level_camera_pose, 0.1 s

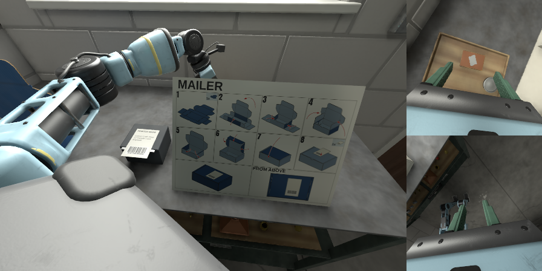R 414 211 -94, -1 100 0, 80 0 -60, 38. L 61 320 579, 50 86 7, 16 -2 -99, 94. Base. Head 37 44. Camera 425, 0 70 72, 100 0 0
R604553227499600500580500440038 L515580395550586507516498401094 B500500500 E500500

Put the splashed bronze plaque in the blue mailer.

R603553227 L518583396552585508514501401094
